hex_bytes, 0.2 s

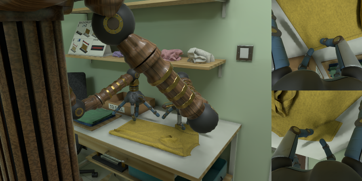R 265 567 1221, 13 98 14, 60 -19 78, 38, tips 0 -28 178, 146 0 157, 0 29 178, -144 0 159. L -24 577 1392, 1 100 4, -22 4 -97, 38, tips 0 29 179, 146 0 157, 0 -29 179, -146 0 158. Base. Camera 617, -1 28 96, 100 4 0

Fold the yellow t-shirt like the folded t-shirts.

8298B485B847805880CEA8008008008008008008008008008008008008107D781B7E97FE800CEB800800800800800800800800800800800800800800800
